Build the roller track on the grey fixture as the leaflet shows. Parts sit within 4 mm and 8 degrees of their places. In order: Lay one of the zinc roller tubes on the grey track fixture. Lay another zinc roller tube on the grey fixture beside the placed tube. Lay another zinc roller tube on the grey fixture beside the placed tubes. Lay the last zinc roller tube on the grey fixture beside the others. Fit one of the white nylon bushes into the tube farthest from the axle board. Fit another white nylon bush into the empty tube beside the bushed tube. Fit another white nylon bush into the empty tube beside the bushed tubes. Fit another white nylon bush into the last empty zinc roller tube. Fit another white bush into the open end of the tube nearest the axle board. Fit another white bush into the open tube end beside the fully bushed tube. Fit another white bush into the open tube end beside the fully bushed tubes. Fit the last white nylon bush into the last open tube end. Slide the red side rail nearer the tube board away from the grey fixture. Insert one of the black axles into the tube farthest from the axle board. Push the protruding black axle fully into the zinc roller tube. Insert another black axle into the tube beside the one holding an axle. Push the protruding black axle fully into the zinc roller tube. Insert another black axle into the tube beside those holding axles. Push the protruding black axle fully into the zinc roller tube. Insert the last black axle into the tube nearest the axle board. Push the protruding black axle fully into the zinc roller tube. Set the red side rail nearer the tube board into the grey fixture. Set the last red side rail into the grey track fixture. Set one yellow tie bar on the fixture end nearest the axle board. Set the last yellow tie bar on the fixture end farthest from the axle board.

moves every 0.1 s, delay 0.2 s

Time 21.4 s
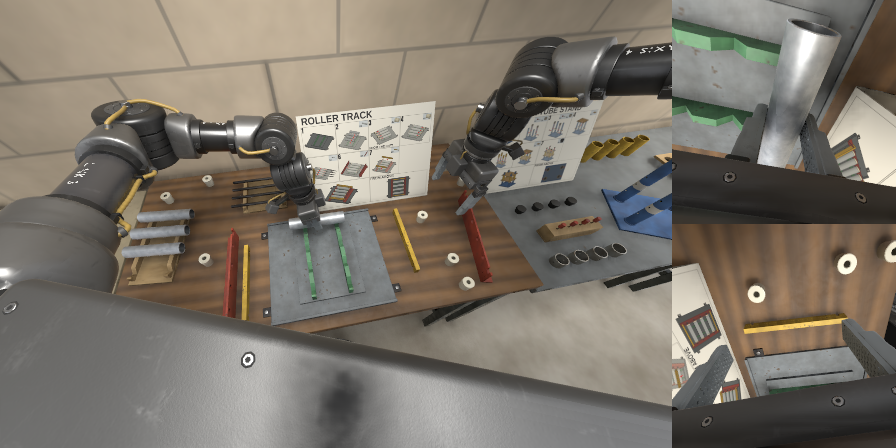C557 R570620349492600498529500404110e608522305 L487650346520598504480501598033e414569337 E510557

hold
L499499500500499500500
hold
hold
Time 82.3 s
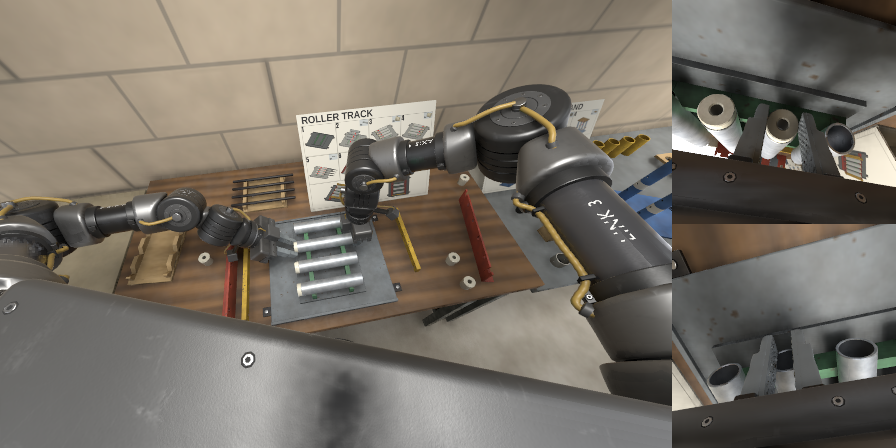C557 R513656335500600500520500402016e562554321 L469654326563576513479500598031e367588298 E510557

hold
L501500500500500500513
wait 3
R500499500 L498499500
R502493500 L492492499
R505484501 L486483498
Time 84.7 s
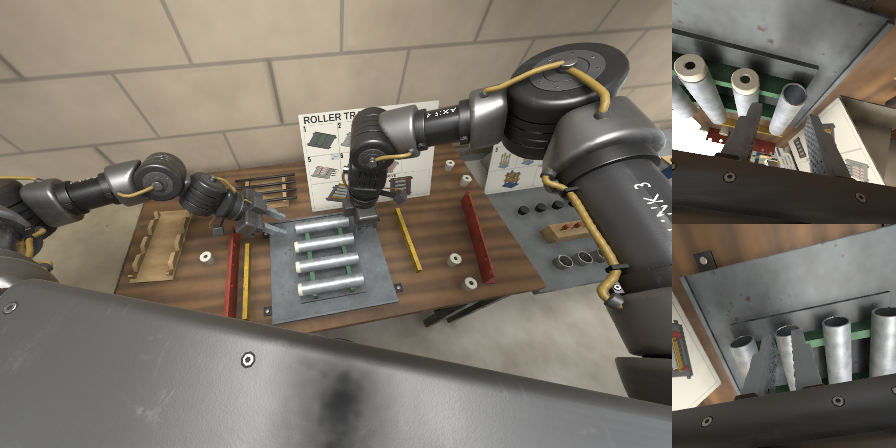C557 R514640335500600500520500402016e563542321 L462641338563577513479500598044e362579298 E510557

B500500547
B500500531
hold
R504500500 L504499501500500500500
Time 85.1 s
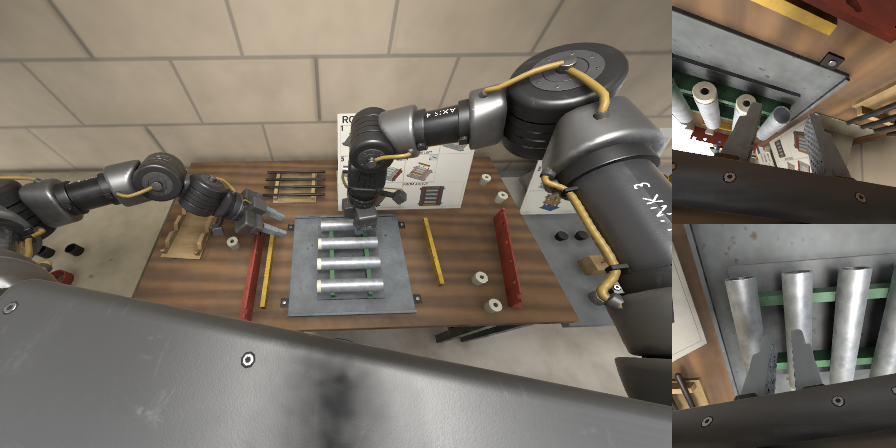C557 R514640335500600500520500402016e566542321 L462641338563576513479500598044e364578299 E510557

hold
hold
R499500500
L499500499
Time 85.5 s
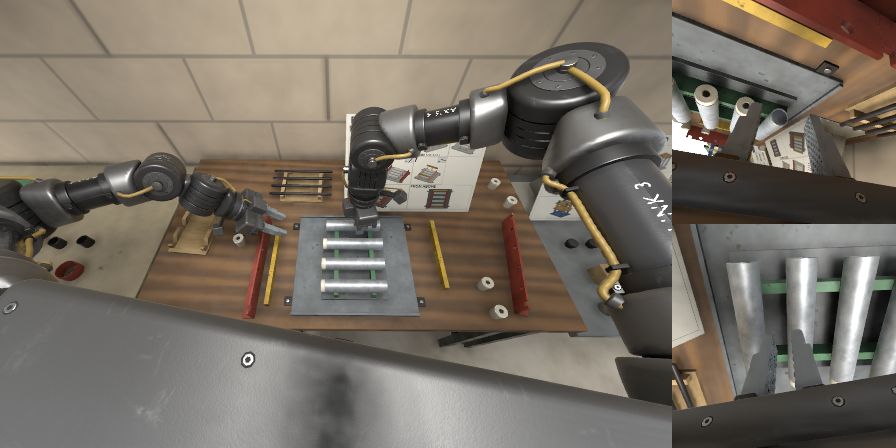C557 R514640335500600500520500402016e565542320 L462641338563576513479500598044e363579300 E510557

hold
hold
hold
hold
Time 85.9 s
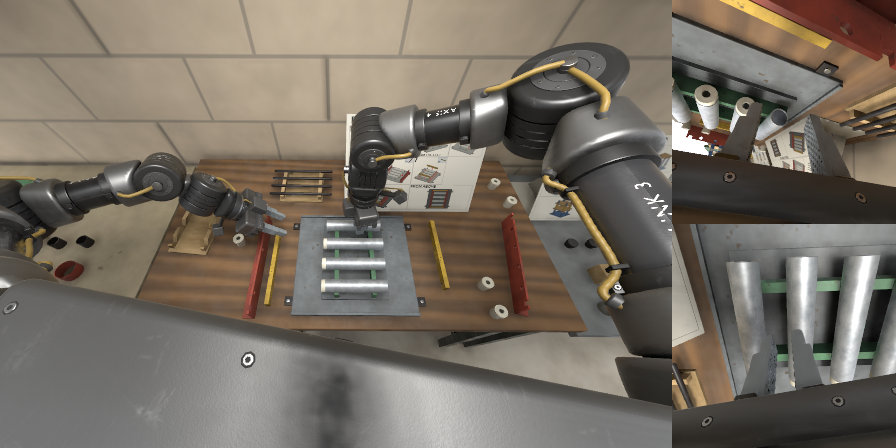C557 R514640335500600500520500402016e566542321 L462641338563576513479500598044e364579300 E510557

L495498500505503503504
L492496500511507506500
L490495500513509507500
L490495501514510508500
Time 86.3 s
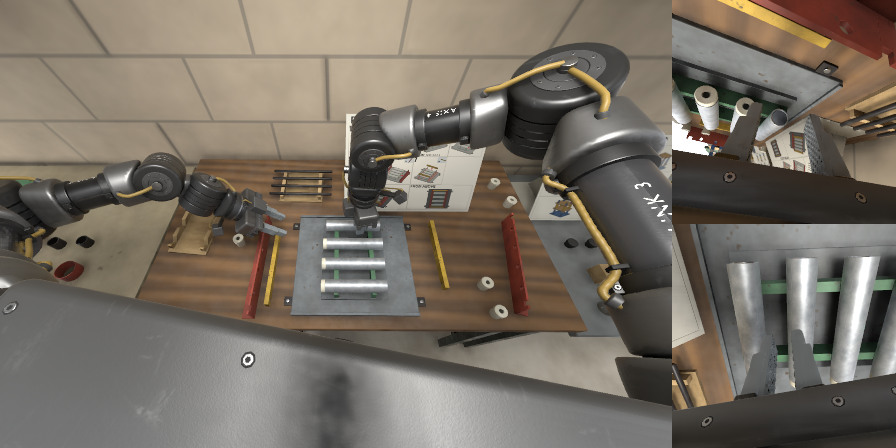C557 R514640335500600500520500402016e566542320 L461641338562577515482495598046e363577300 E510557

L489495501514510509500
L488496501514510509500
L488497500513510509500
L489497501513510509500
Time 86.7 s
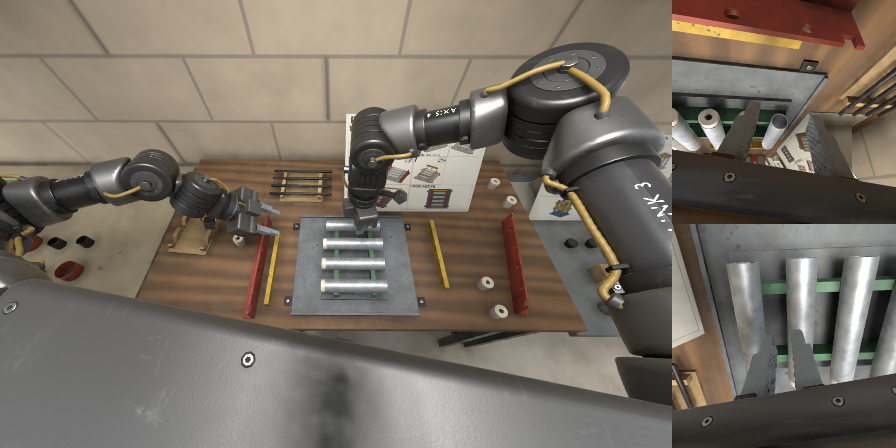C557 R514640335500600500520500402016e566542320 L456639338555581522498474597048e361575299 E510557

L489497501513510510500
L489498501512510510500
L489498501512510510500
L489498501512510511500
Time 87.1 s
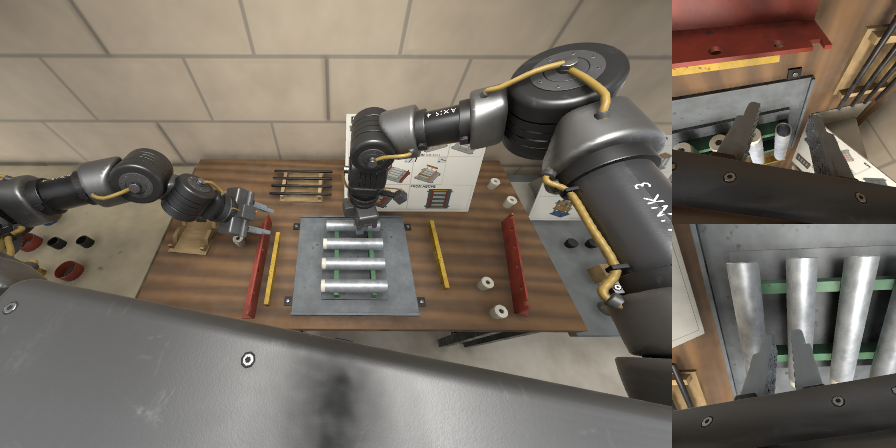C557 R514640335500600500520500402016e566542321 L451637338547583530517458589048e360573298 E510557

L489499500512510511500
L489499500511510511500
L488500500511510512500
L488499501511510512500
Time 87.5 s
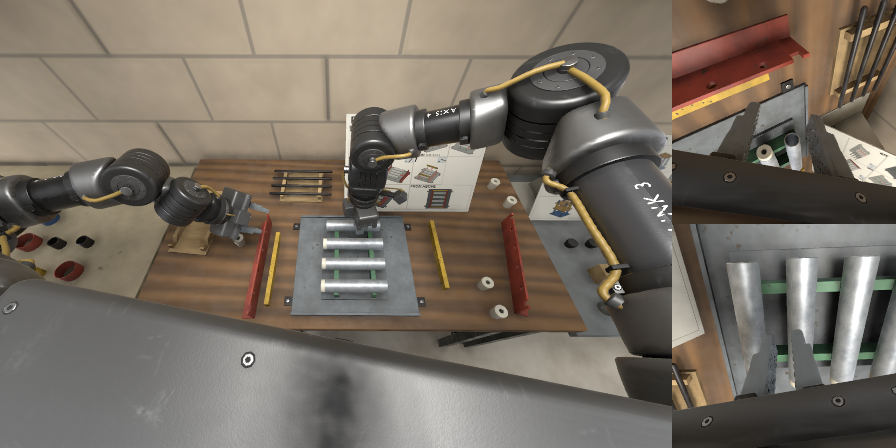C557 R514640335500600500520500402016e566542320 L447637339539584538536448577048e359572297 E510557

L489500501510510512500
L489500501510510512500
L489500501510511512500
L488500501510511513500
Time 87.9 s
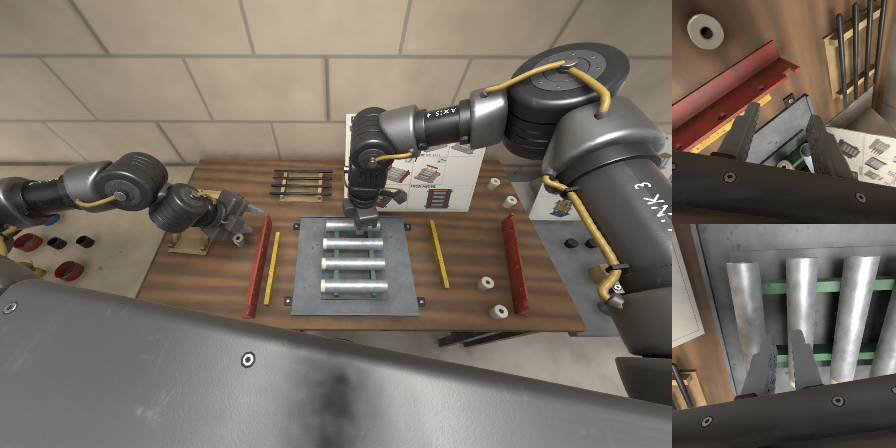C557 R514640335500600500520500402016e566542321 L442637339531584545556446562048e359572297 E510557

L489501501509510513500
L489501500509510513500
L489502500509510514500
L488502501509509514500
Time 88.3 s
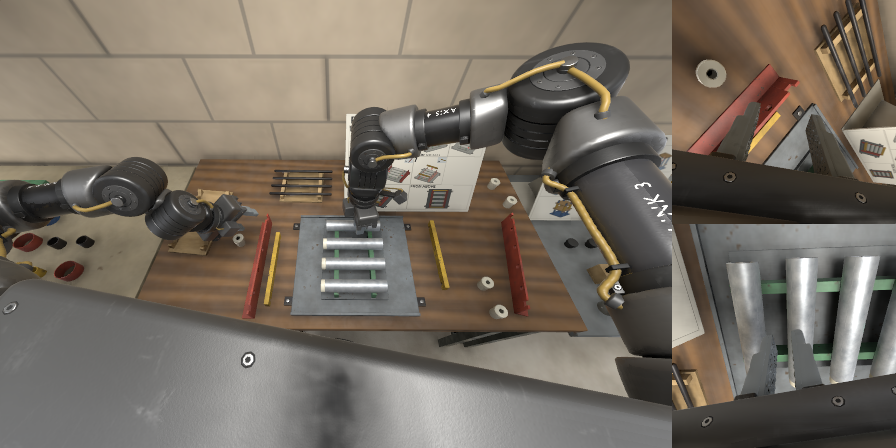C557 R514640335500600500520500402016e566542321 L437637339523582552574451545048e359573296 E510557

L489504501508509514500
L489505500507509514500
L489505500507510515500
L489507500508510515500
